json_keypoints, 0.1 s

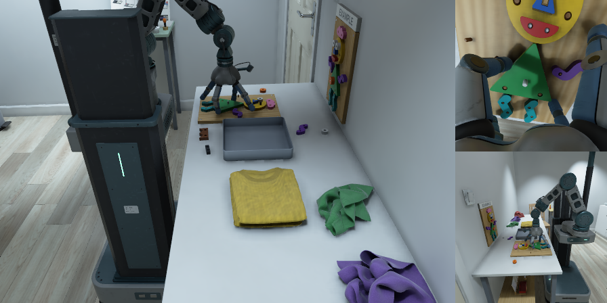R 185 -306 33, 0 0 -100, -87 49 0, 95, tips 0 -54 157, 113 0 147, 0 61 158, -113 0 148. Base. Camera -1126 -370 644, 84 4 -54, 3 -100 -3
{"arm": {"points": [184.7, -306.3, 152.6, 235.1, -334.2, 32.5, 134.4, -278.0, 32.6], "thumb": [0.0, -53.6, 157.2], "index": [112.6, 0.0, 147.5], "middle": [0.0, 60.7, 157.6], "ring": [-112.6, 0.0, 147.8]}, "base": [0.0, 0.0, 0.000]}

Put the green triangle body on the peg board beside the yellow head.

{"arm": {"points": [184.7, -306.6, 151.7, 228.6, -331.0, 31.7, 140.7, -282.0, 31.7], "thumb": [0.0, -49.2, 156.7], "index": [112.0, 0.0, 148.2], "middle": [0.0, 53.0, 156.6], "ring": [-112.1, 0.0, 148.2]}}
